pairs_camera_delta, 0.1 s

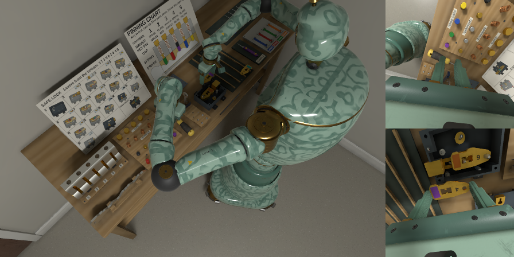R 73 -260 1268, -4 45 89, -64 68 -36, 79. L -90 -39 1026, -5 45 89, -87 -46 19, 20. Base. Camera 1950, 4 -45 -89

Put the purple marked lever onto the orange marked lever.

R: position x=-1 y=+38 z=-19 rotation rx=-0.3 ry=+0.0 rz=+0.0 grip=-9 | L: position x=+0 y=+0 z=+0
